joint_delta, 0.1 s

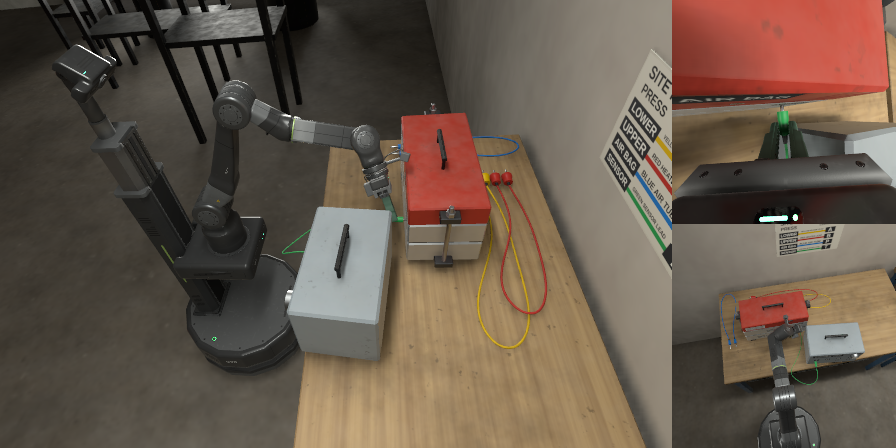R joints 0 33 69 -37 60 8, 681 -163 983, 34 -52 -79, 0 -84 55, 13. Torso joints 283. Base. Camera 679 -933 1800, -14 67 -73, 99 9 -10

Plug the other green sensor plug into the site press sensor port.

R500507490501501498487 B500500500
